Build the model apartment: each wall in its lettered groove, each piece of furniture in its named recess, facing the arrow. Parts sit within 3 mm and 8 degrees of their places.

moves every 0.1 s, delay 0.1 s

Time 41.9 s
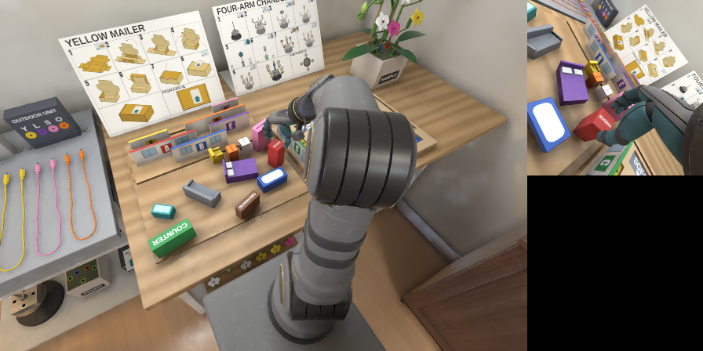C553 R508628378500600500423500563045t513511605i518568606m503568606e520549293

R500520500t500506500i500495500m500494500
R500515501
R500509500t500505500i500495500m500494500
Rt500504500i500494500m500494500
R500501500t500499500i500494500m500499500
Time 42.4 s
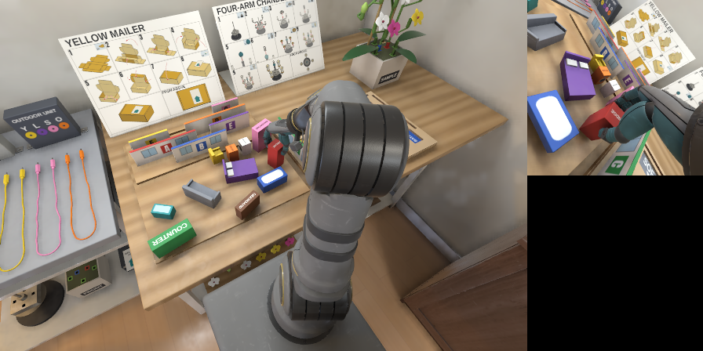C553 R508636377500600500423500563034t513516605i518563606m503562606e520549297

Rt500501499i500499499m500499499
Rt500508499i500497499m500498499
Rt501514498i500495499m500496499
R500493501t501516497i499492499m500495499
R500482501t501514497i499491498
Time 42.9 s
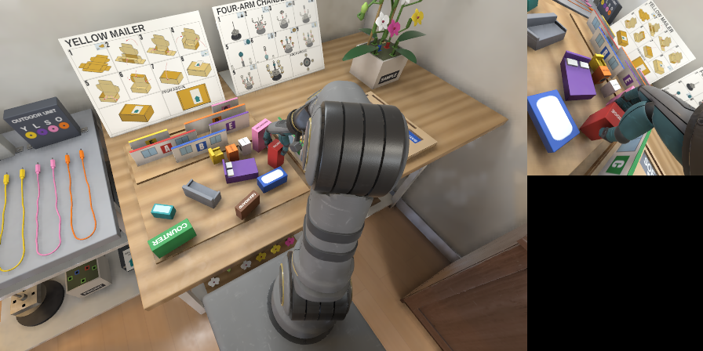C553 R508636377500600500423500563032t513517605i518561605m503561605e520549297

R501464501t501514497i499490498m500493498
R503450500i500490498
R507444500
R512448499
R522463499500501500500
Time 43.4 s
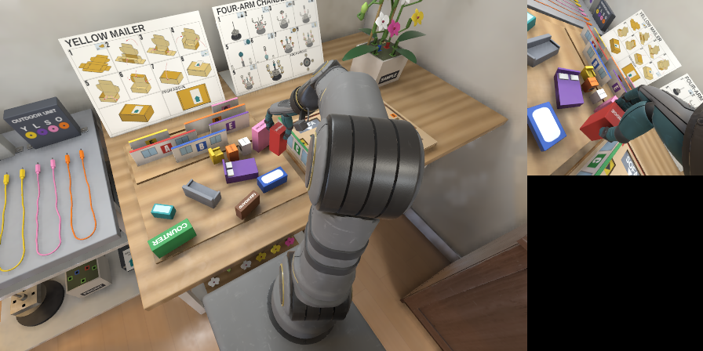C553 R508621378500600501423500563031t513517605i518561605m503561605e520548290

R534479499500502500500
R547493498501504500500
R557499498502507500500
R562500497503510500500
R564500497504511500500
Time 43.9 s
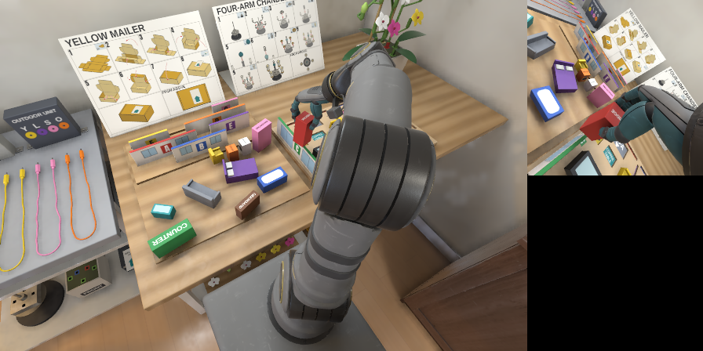C553 R527611377500600502427498568031t513517605i518561605m503561605e522548288

R565501497504512500500
R565503497504512500500
R564506497503512500500
R563511497503512499500
R557519497503511499500
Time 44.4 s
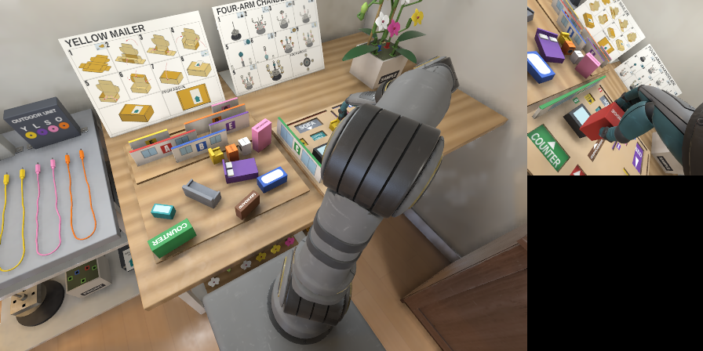C553 R556612375500600508440494580031t513517605i518561605m503561605e526549293

R550526498504510499500
R538534498503508499500
R526538499502506499500
R514536500
R505528500
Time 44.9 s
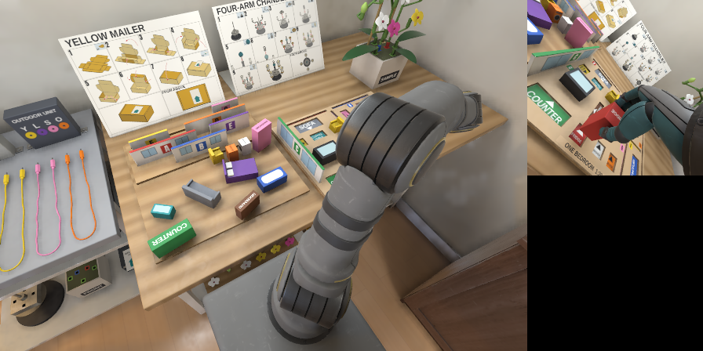C553 R574624374502599512450491586031t513517605i518561605m503561605e532552302

R501516501
hold
hold
R499500500
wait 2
R499500500500499499500
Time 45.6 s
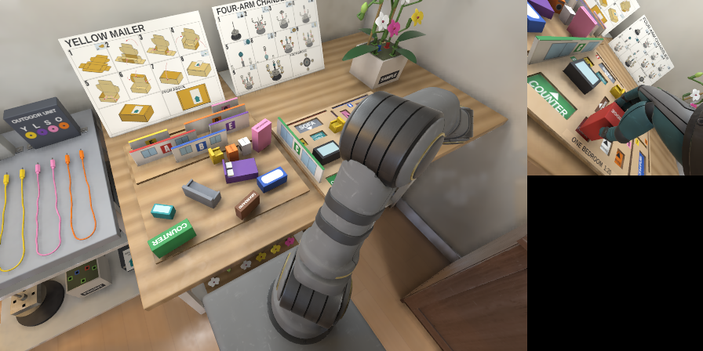C553 R576632374503599512451491587031t513517605i518561605m503561605e534554305

R499501499499497499500
R499503499499497499500
R499504499
R499504499
R499502498
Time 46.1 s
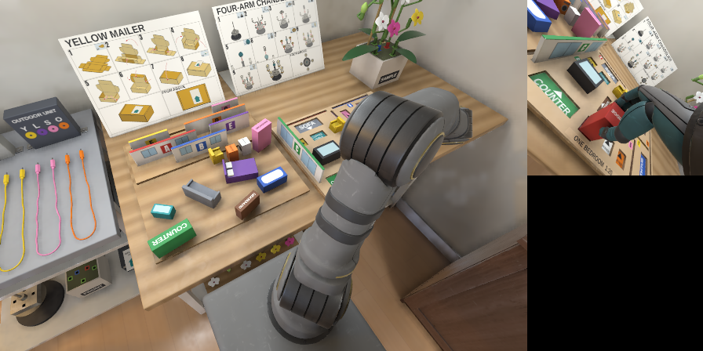C553 R576633374503599511449492586031t513517605i518561605m503561605e534554305

R500502500499500500500
R500502502496500501500
R501504505494500502500
R501504506492500502500
R502504507492500502500
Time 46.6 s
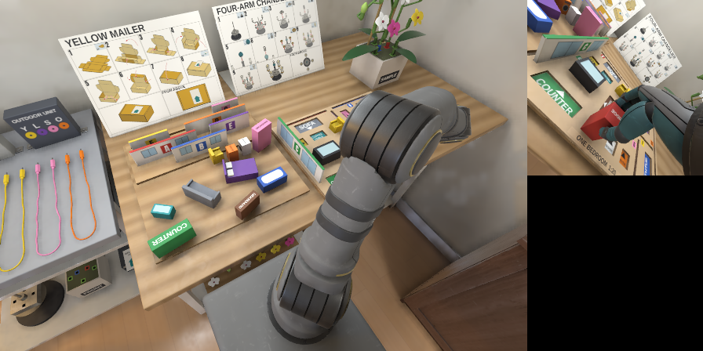C553 R576634374502600507449495586031t513517605i518561605m503561605e535555306

R501503505494500502500
R501502503497500501500
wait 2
Rt500510498i500493499m500496499
R500500501t500503500i500498500m500499500
Rt500499500i500501500m500501500
Rt500499500i500501500m500501500
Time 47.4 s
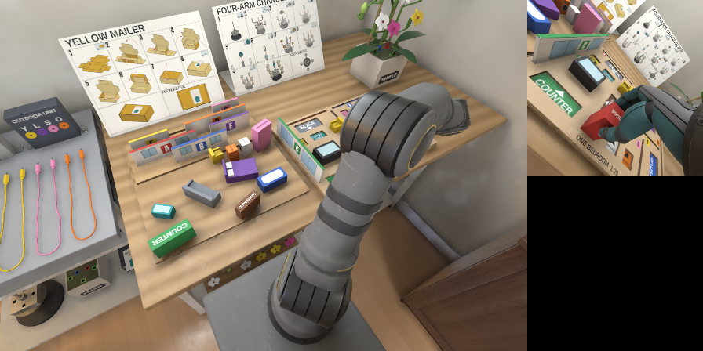C553 R576635376500600500449500586032t513517605i518561606m503561606e536557310

R500500500t500498500i500502500m500502500
Rt500498500i500503500m500503500
Rt500495500i500505500m500505500
Rt500497500
hold
R499497501
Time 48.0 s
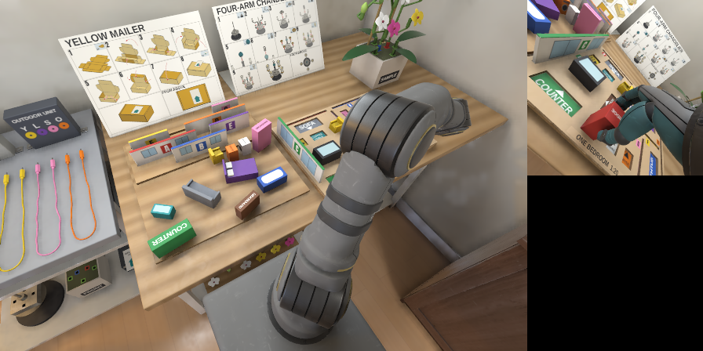C553 R576635375500600500449500586043t513511605i518567606m503567606e536557310

R499489501
R497478501
R492465503
R483458506t500504500i500496500m500496500
R470462510t500510500i500491500m500490500
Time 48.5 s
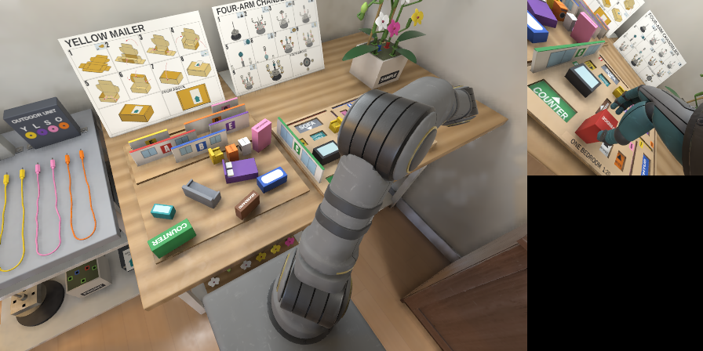C553 R574627376500600500449500586043t513512605i518567606m503567606e534556308

R458473514t500512500i500488500m500488500
R447486518t500504499i500498499m500498499
R442494520500501500500t501509498i500495499m500497499
R439499521t500503500i500496500m500497500
R439500521t500503500i500496500m500497500
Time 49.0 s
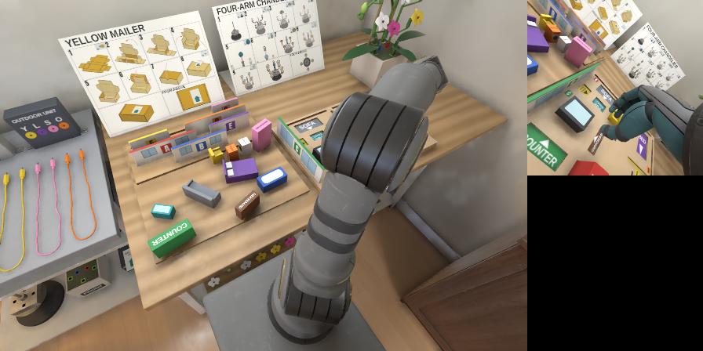C553 R554617383501600500449500586022t513523604i518558605m503558605e527551301

R438500522t500506499i499494499m500496499
R438500521500501501500t500499500i500499500m500499500
R438500521t500503499i500497499m500498499
R439500521t500497501i500502501m500500501
R439499521500501500500
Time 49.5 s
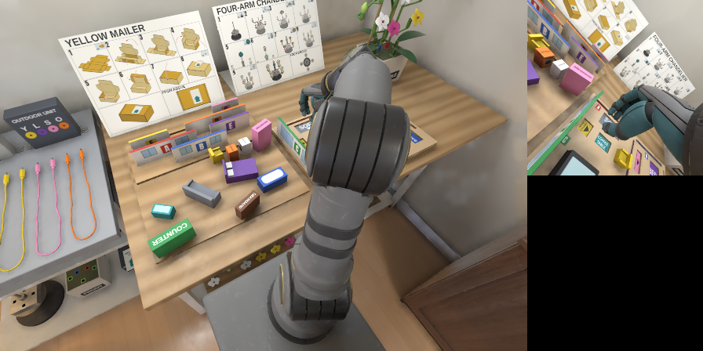C553 R527617392500600500450500587014t513527604i518552605m503554605e522550298

R439500521
R438500521
R439501521
R439502521
R439505521500501500500
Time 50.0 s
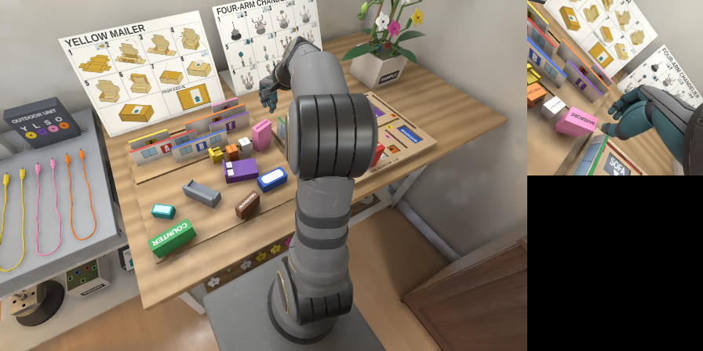C553 R499618401500600500451500587017t513524604i517554606m503554606e516552303

R441510521
R445516519
R455523516e476515520
R466528512
R480527507
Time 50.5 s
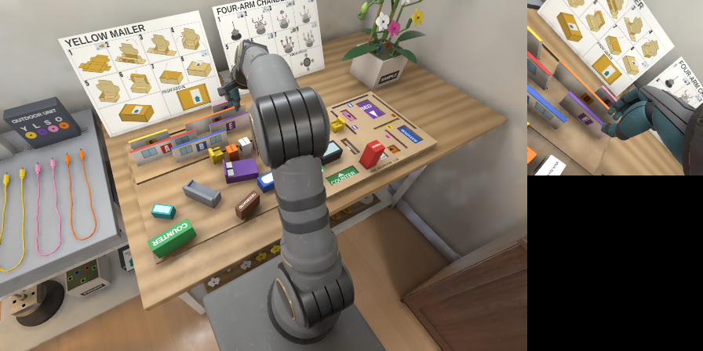C553 R475624409500600499452501588017t513524604i517554606m503554606e507558313

R490522504
R498513501
hold
R501501500
hold
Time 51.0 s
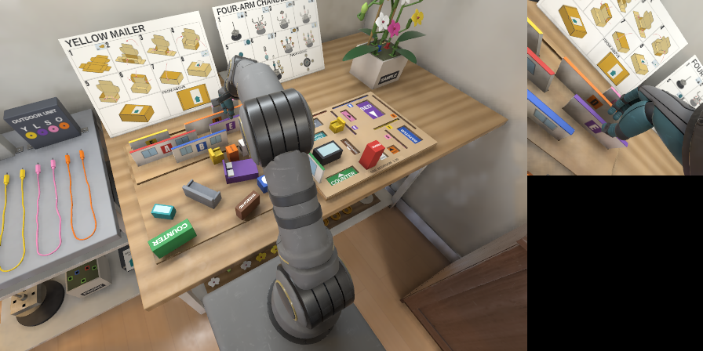C553 R471632410500600500452500588017t513524604i517554606m503554606e503561316

hold
R500508500
R500516499501500500500t500503500i500496500m500496500
R500520499t500505500i500494500m500494500
R499517499t500505500i500494500m500494500
R500510500t500505500i500493500m500494500
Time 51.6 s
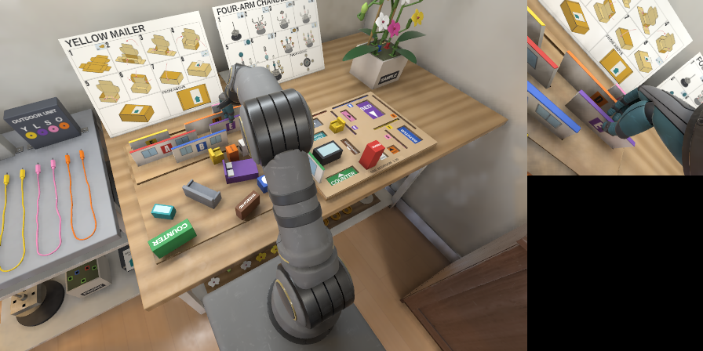C553 R471636410500600500452500588012t513526605i517552606m503551606e503561317

Rt500505500i500493500m500494500
Rt500500499m500498499
Rt500505498i500497498m501498498
R500501500i500498498
Rt500508498i500497498m500497499
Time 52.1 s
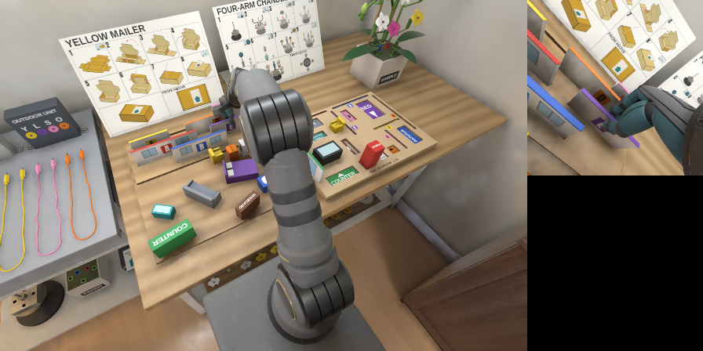C553 R471639410500600501452499588005t513528605i518545606m503546605e503562318

Rm500498500
R500499500
R500493500
R501485501
R504472501500501500500
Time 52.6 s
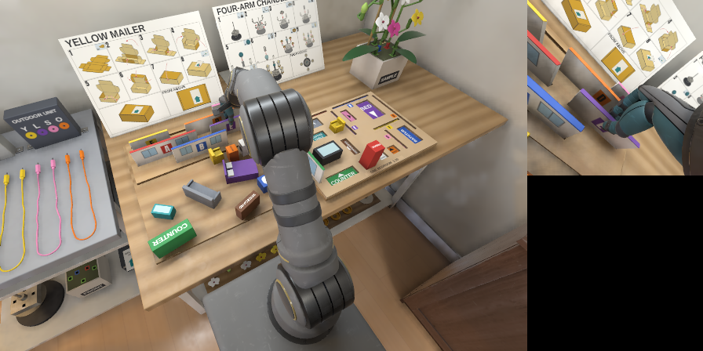C553 R471638410500600501452500588004t513528605i518544606m504545605e503562318

R509463501500503500500
R520459502500507500500
R532463504500512500500
R541471506500517500500
R545480506500520499500
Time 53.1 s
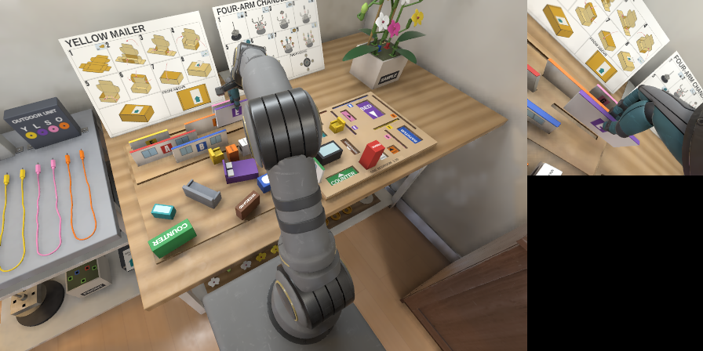C553 R479622411500600501461499592004t512528605i518544606m504546606e505558313

R546488506500522499500
R547492506500523499500t502508498
R547495506500524499500
R547497506500523499500
R547499506500523498500
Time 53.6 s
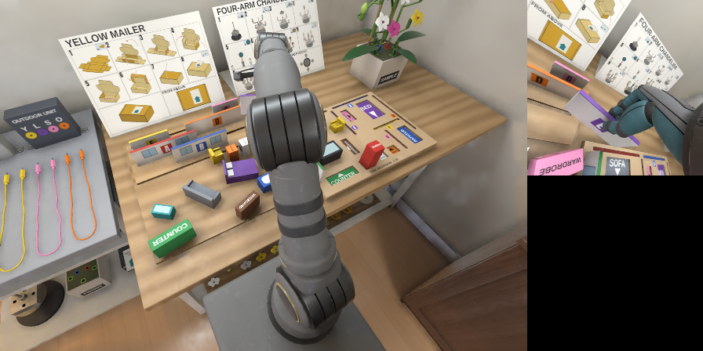C553 R499617414501600500495500600004t513528605i518544606m504546606e506557311

R547500506500523498500
R547500506500523498500
R547500506500523499500
R547500506500523499500
R547499507500523499500
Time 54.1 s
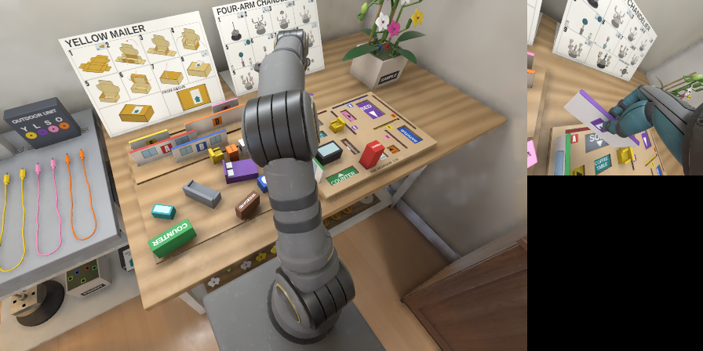C553 R518617416503600500526500597004t513528605i518544606m504546606e504558313

R546500506500523499500
R546500506500523499500
R547500506500523499500
R547500507499523499500
R547500507499523499500
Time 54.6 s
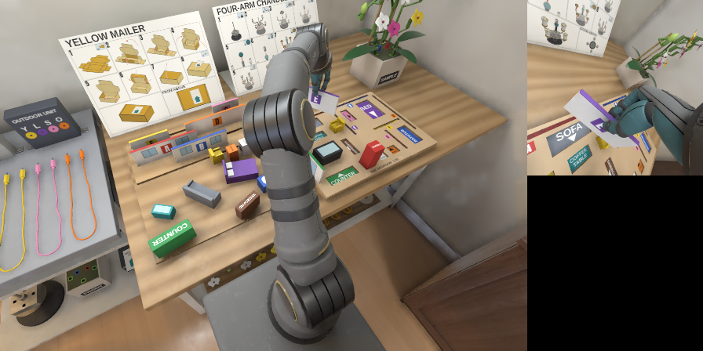C553 R541617419503600498561499579004t513528605i518544606m504546606e504564321

R546502506499523499500
R547508506500522499500
R546517506500520499500
R536529505500515499500
R525536503500510499500
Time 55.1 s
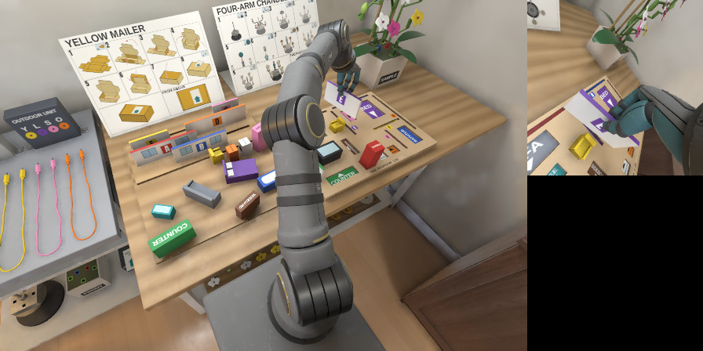C553 R562621422503600496584500554004t513528605i518544606m504546606e511575333

R512533502
R505525500500502500500
R501513500
R499505500
hold
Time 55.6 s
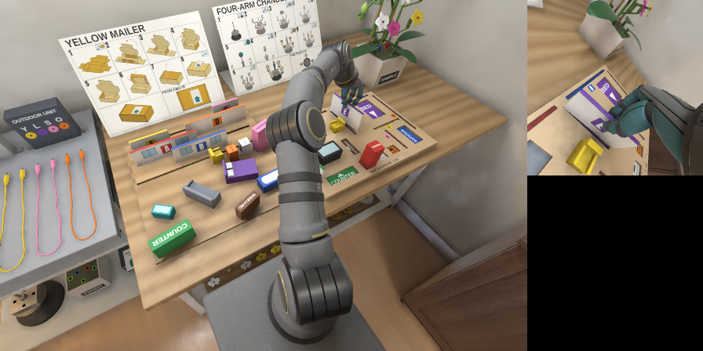C553 R567633422503600495587499548004t513528605i518544606m504546606e513582337

hold
hold
hold
R500500499
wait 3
R500500500500502499500
R500501500500503498500
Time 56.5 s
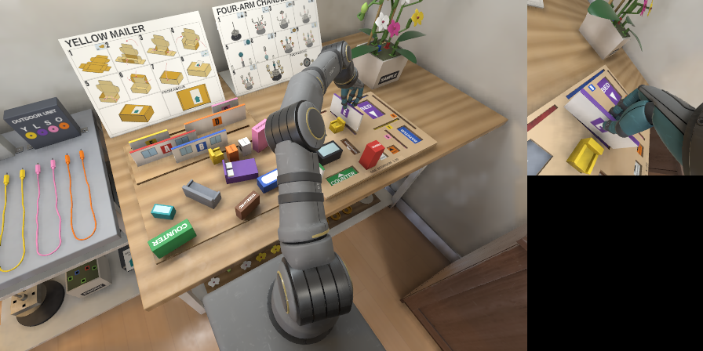C553 R567633422503600495587499549004t513528605i518544606m504546606e513581337

R500501500500503498500
hold
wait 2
R500500500
R501501500499500500500
R501502500
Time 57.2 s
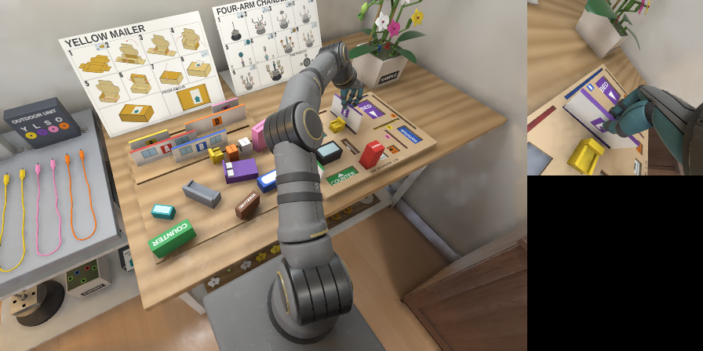C553 R567633422505600495589498546004t513528605i518545606m504546606e512583338

R501504500e498506502
R500505501e497506502
R499504502501500500500e498504501
R499503502502500501500
R500503499503500501500
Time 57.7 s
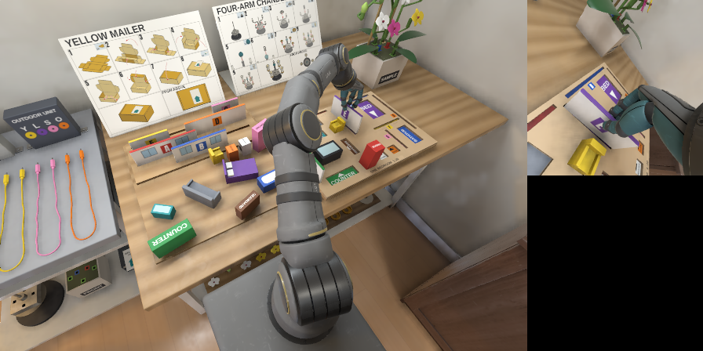C553 R567635423505600495589498546004t513528605i518545606m504546606e512584339

R501504498503500502500
R501505497503500502500
R502504497503500502500
R501502498
hold
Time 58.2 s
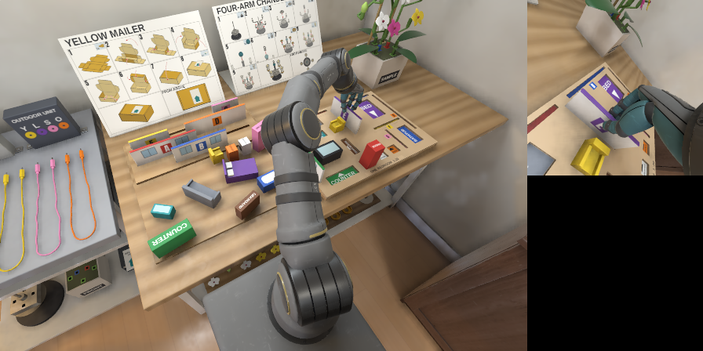C553 R567637422503600499589498546004t513528605i518545606m504546606e511582337

hold
R500500500t501506499i500499500m500499500
Rt500502500
R500499500t500499500i500501500m500501500
Ri500501500
Rt500498499i500502500m500502499
Rt500498500i500504501m500503500
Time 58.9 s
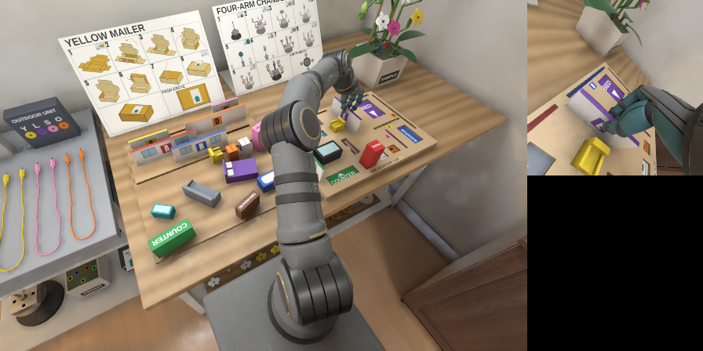C553 R567637422502600500589498546006t513526605i518545606m504546606e511581337

Rt500495500i500509500m500507500
Rt500495500i500513500m500507500
Rt500497500i500509499m500505500
Rt500501500i500504499m500502500
Rt500503500
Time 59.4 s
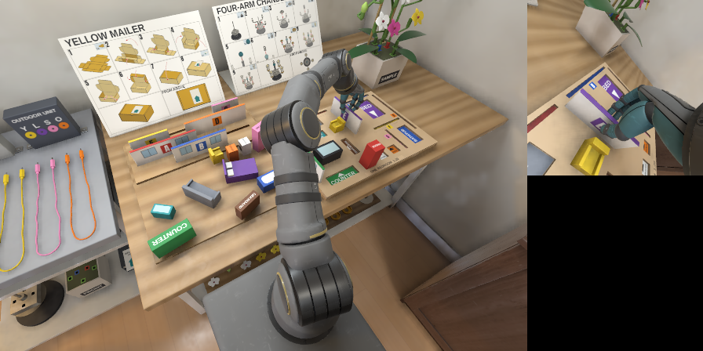C553 R567637422502600500589498546020t513521605i518555606m504554605e511581337

Ri500499500
Ri500499500
hold
hold
R499491499
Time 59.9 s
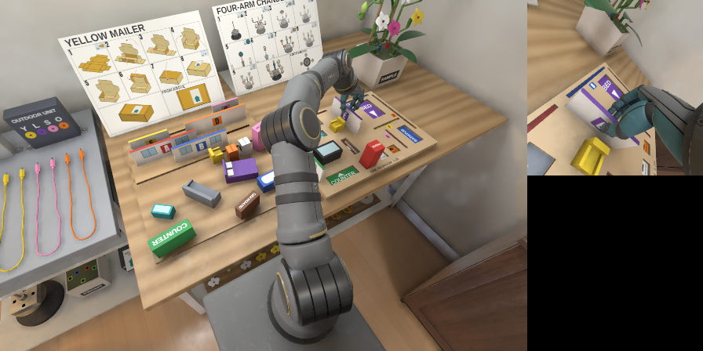C553 R567637422502600500589498546018t513524605i518554606m504554606e511581337

R497483497
R489475489500502500500
R479474478500504500500t500498500i500502500m500502500
R468478467500509500500t500493500i500507500m500507500
R462484460500513500500i500507500m500507500
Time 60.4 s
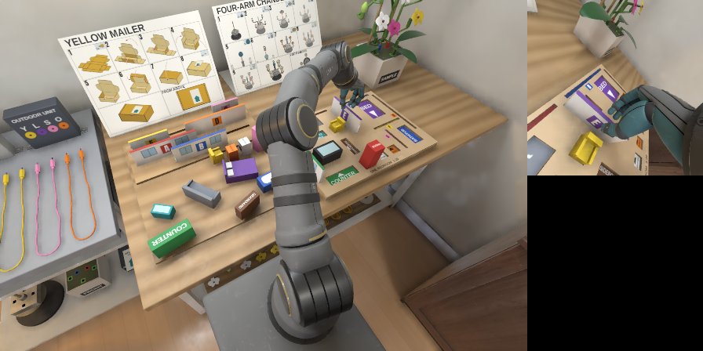C553 R564630418502600500590498544018t513524605i518554606m503555606e507577333

R458490456500518500500
R457494454499521500500
R456497453499522501500i500501500
R456499454499523501500e466496470
R457500454499523500500
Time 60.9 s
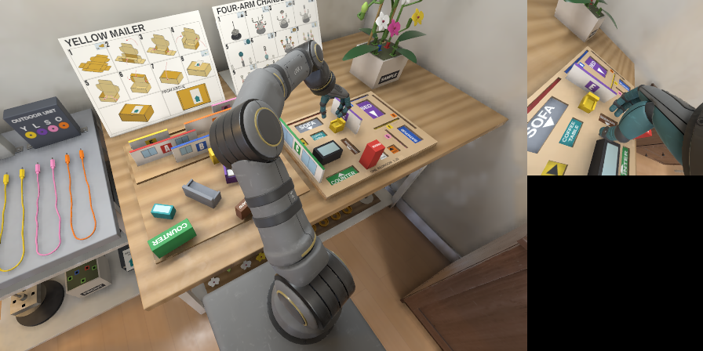C553 R546625399502600500598498520031t513517605i518561606m503561606e491568319

R457500454499523500500
R457500454499522500500
R456500454500522501500
R456500454500523500500
R456500454500523500500
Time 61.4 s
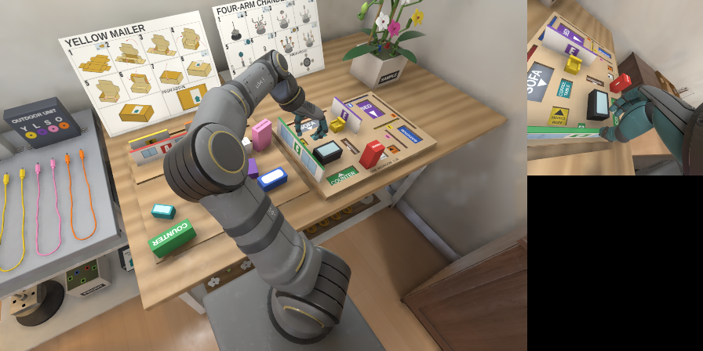C553 R527625379501600500599499486032t513517605i518562606m503561606e479567305

R457500454499523500500
R456500454499523501500
R457501454499523501500
R456504455499522501500
R457508455500520500500
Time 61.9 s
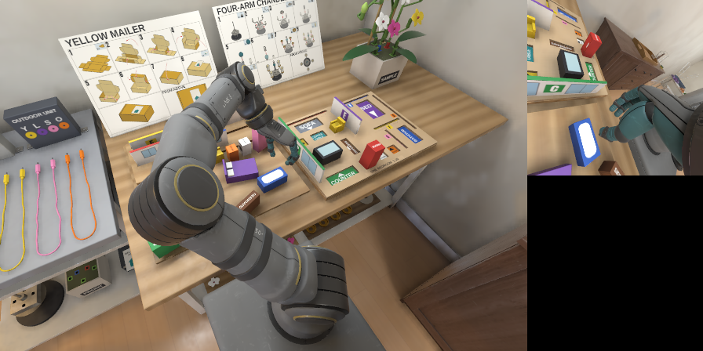C553 R510625360500600500590500456032t513517605i518562606m503561606e473568291

R459512458500518500500
R465519463499514500500
R472524471499509500500
R482525482499505501500
R491521491
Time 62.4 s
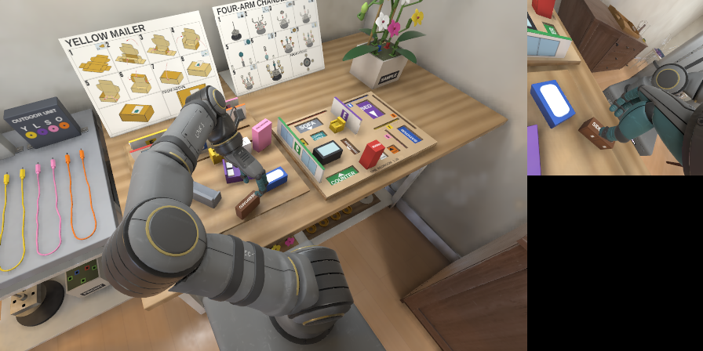C553 R491631340500600500574500433032t513517605i518562606m503561606e469571279

R498513497
R500506500
hold
hold
hold
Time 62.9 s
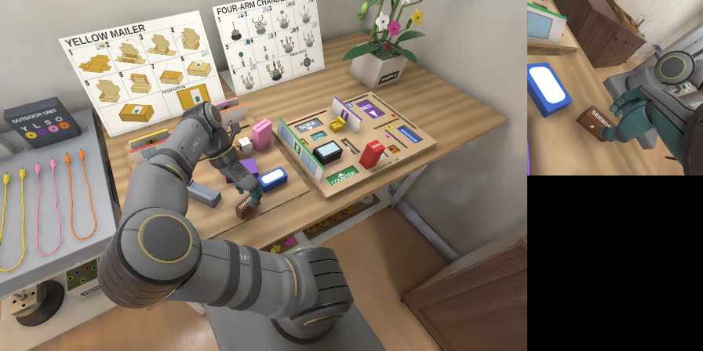C553 R489637338500600500573500432032t513517605i518562606m503561606e468573278

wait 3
R501500501
hold
hold
R501505501500498500500
R501511500500497500500
R501517500
R500519500t500504500i500496500m500496500
R500517501t500506500i500494500m500494500
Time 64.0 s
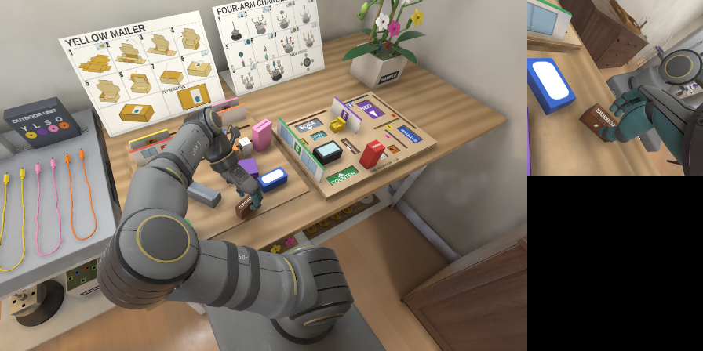C553 R489641338500600500575500434032t513517605i518562606m503561606e467574278

R500512501t500507500i500494500
R501507501t500506500i500494500m500494500
Rt500503500i500494500m500494500
Rt500504499i500497499m500498499
Rt501510497i500494498m500498498
Rt501515495i499492497m500497498
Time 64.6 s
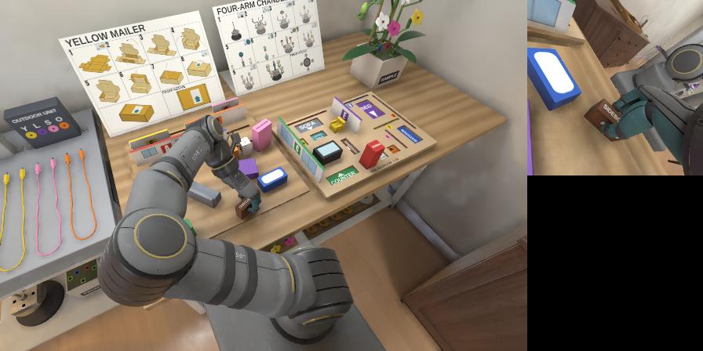C553 R489646338500600500575500434020t513522605i518555606m503555606e466575279

Rt501515495m500495498
Ri499490497m500494498
R501494500
R501484501500499500500
R504470503500498500500e505493495
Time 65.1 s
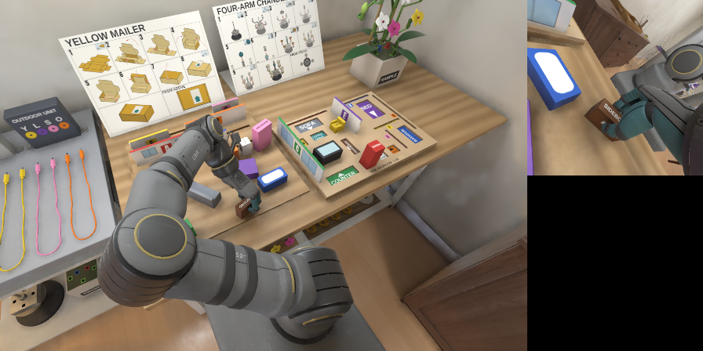C553 R489645338500600500575500434018t513524604i517554605m503555605e466575279

R509459507499496499500e508489496
R516454512499492499500
R524457517499488499500
R533464523498484499500
R540473529498481499500
